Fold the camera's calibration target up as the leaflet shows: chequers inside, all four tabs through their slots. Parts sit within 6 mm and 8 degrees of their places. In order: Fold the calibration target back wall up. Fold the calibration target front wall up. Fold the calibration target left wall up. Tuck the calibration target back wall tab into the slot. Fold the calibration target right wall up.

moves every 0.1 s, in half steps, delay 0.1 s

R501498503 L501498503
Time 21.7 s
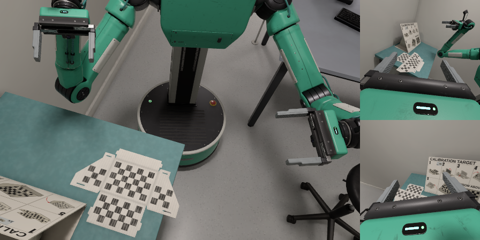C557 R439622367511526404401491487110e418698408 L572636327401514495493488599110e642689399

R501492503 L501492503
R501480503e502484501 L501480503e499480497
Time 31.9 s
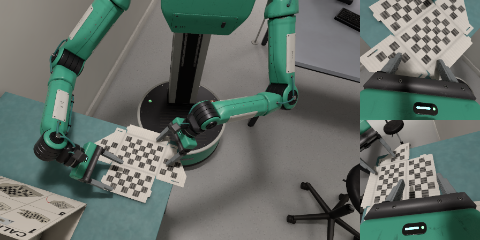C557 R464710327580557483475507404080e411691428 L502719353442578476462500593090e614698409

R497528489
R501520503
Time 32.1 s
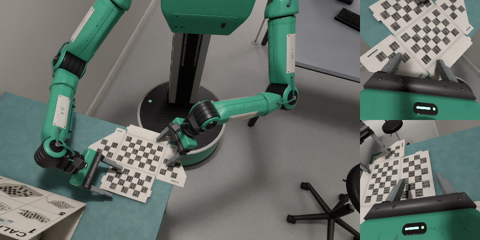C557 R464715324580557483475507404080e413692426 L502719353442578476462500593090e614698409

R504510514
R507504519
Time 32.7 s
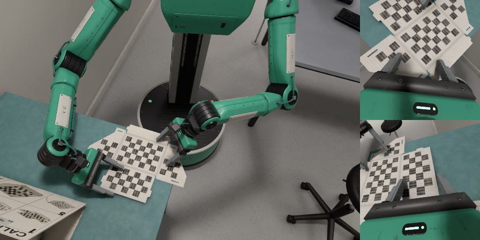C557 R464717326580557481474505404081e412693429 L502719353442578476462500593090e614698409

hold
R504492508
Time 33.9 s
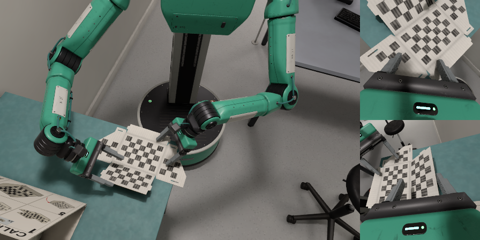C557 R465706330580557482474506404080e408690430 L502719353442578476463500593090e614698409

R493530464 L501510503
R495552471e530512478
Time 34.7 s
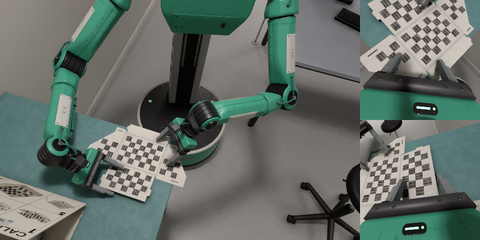C557 R464717327580557482474506404080e412693429 L502719353442578476463500593090e614698409

R506440514
R509424526
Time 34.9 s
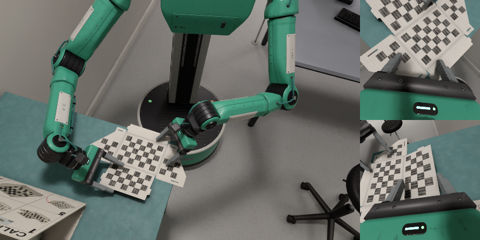C557 R465713328580557482474506404080e411693430 L502719353442578476463500593090e614698409

R513420540
R517432558
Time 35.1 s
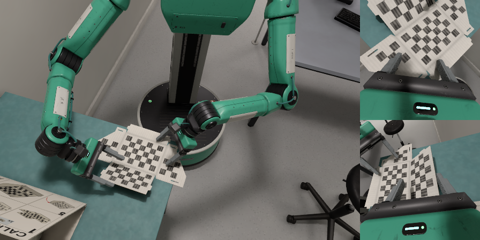C557 R466705331580558482474506404080e408691431 L502719353442578476463500593090e614698409

R522446574501500498491e472498548
R524466583
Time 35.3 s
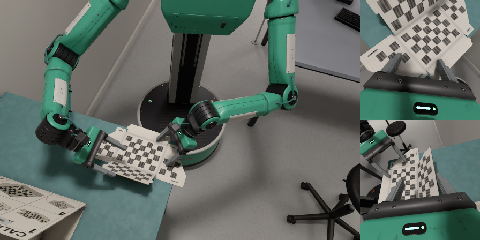C557 R468698337580558482474506404080e404689434 L502719353442578476463500593090e614698409

R524480583500500500479
R522500576
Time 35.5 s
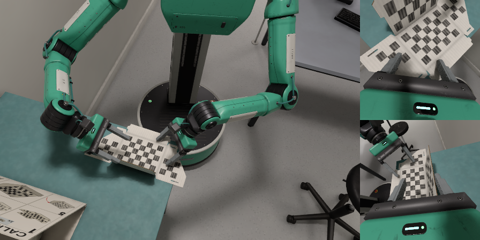C557 R470695346580557482474506404061e401689440 L502719353442578476463500593090e614698409

R522518570501498498496
R520540567
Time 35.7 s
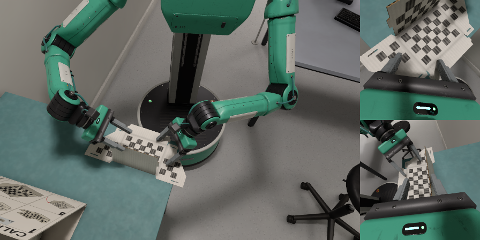C557 R472696354580558482473506404050e398689447 L502719353442578476463500593090e614698409

R519554565
R515566553e508520555
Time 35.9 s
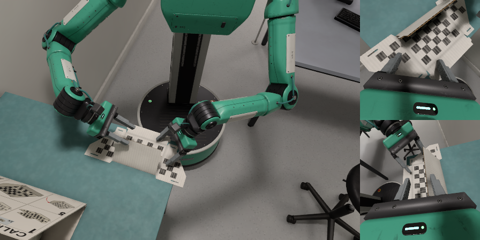C557 R474701361580557482474506404050e397690453 L502719353442578476463500593090e614698409

R511568537e514522542
R509558524e512518527
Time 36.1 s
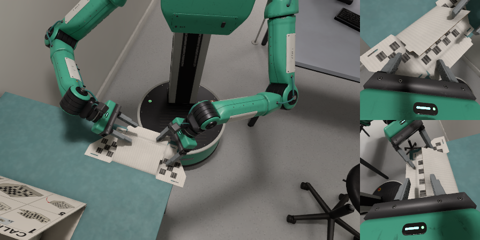C557 R475708366580557482474506404050e397692460 L502719353442578476463500593090e614698409

R505542512e508512513
R501510503e504504501
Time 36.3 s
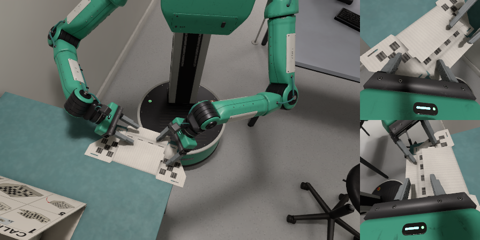C557 R476713368580557482474506404050e399694463 L502719353442578476463500593090e614698409

R499480497
R495448488
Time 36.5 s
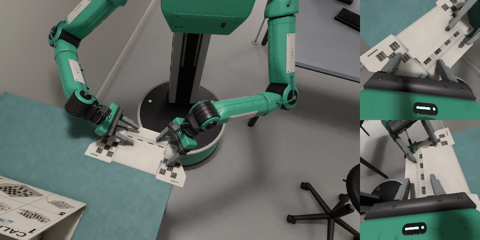C557 R476713368580557482474506404050e399694464 L502719353442578476463500593090e614698409

R486424479
R478418478
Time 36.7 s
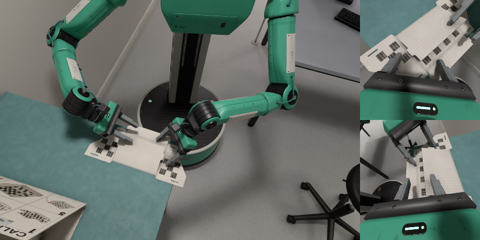C557 R475707366580557482474506404050e398693462 L502719353442578476463500593090e614698409

R474426483499500502500 L501508503
R486456504495500503500 L501496503
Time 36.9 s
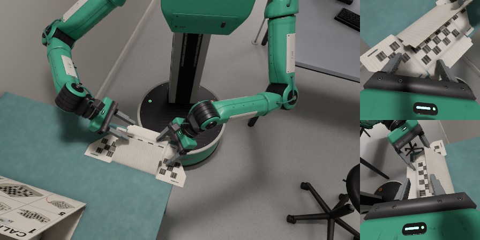C557 R472699364580557482474506404050e396690458 L502719353442578476463500593090e614698409

R504490527490500505500 L497482503503500499460
R514516549482502509500e495504555 L475478507503508499460
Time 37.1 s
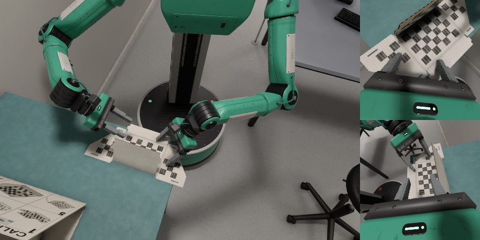C557 R471696364579558481474504403050e394687458 L502718353443579477462500593090e614698408

R517526558478502510500 L448484511501518498460
R516544554477502512500 L435494507499522497470
